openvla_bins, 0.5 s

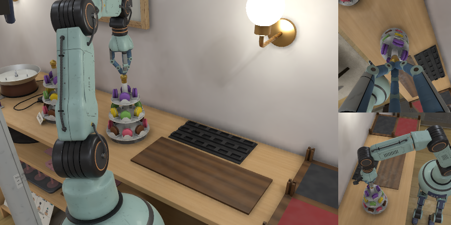R -184 -168 1373, 1 87 50, 99 6 -11, 0, tips 0 -6 147, 6 4 147, -6 4 146. Base. Camera 1656, -1 -88 -48

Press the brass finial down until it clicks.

127 105 104 126 128 128 55 128 108 130 149 140 131 108 140 131 128 128 128
